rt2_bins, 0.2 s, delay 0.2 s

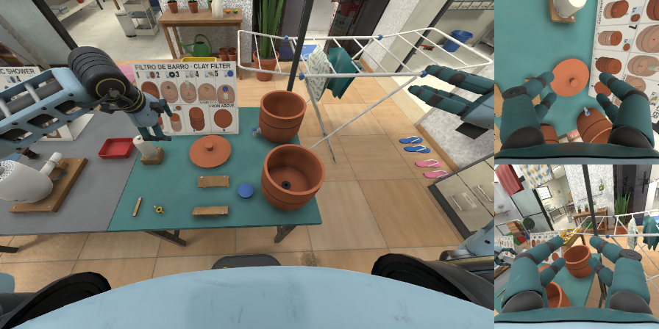R 425 -387 407, 90 43 -7, 40 -88 -26, 36, tips 19 -26 131, 19 26 131, -19 26 131, -19 -26 131. L 518 237 232, 41 -1 -91, 91 -1 41, 63, tips 19 40 131, 19 -40 131, -19 -40 131, -19 40 131. Base. Camera 123 -4 589, 55 -3 -83, -5 -100 0

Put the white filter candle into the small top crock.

0 128 128 128 128 128 128 173 128 128 128 128 128 128 128 128 128 128 128 128 138 159 112 124 158 128 111 128 128 128 128 128 128 128 128 128 128 128 128 128 128 128
